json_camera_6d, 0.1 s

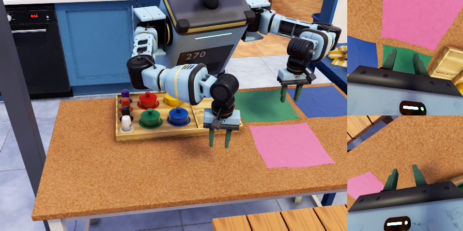R 149 91 1134, 0 83 56, -100 -6 8, 39. L 452 -67 1345, 0 83 56, -99 8 -11, 44. Base. Camera 838, 0 -82 -57
{"right": {"position": [0.149, 0.091, 1.134], "rotation": [-0.099, 0.559, -0.823, -0.995, -0.059, 0.079], "gripper": 0.039}, "left": {"position": [0.452, -0.067, 1.345], "rotation": [0.136, 0.553, -0.822, -0.991, 0.080, -0.110], "gripper": 0.044}, "base": [0.000, 0.000, 0.000]}

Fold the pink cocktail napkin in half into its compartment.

{"right": {"position": [0.150, 0.091, 1.134], "rotation": [-0.099, 0.559, -0.823, -0.995, -0.060, 0.079], "gripper": 0.039}, "left": {"position": [0.425, -0.062, 1.338], "rotation": [0.112, 0.557, -0.823, -0.994, 0.059, -0.095], "gripper": 0.044}, "base": [0.004, 0.014, 0.025]}
